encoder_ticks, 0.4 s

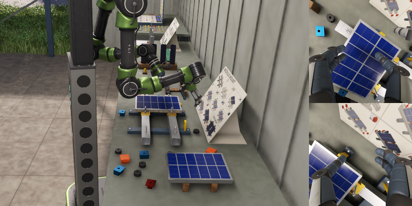R joints 0 -7 112 49 -105 68, 448 -113 117, 29 21 -93, 47 -88 -5, 70, tips 0 -44 146, 12 43 147, -12 43 147. L joints -43 -25 131 11 -60 138, 332 12 143, 34 3 -94, 23 -97 6, 70, tips 0 44 146, 12 -43 147, -12 -42 147. Torso joints 725. Base. Camera -252 -1656 845, 28 87 -41, 96 -29 5
2053,1971,3318,2603,858,2818,70,0,-44,146,12,43,147,-12,43,147,1561,1765,3538,2172,1360,3620,70,0,44,146,12,-43,147,-12,-42,147,725,0,0,2048

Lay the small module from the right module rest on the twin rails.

2052,1970,3320,2603,858,2819,69,0,-43,146,12,44,147,-12,43,147,1560,1764,3539,2171,1361,3620,70,0,44,146,12,-43,147,-12,-43,147,725,-7,-50,1888
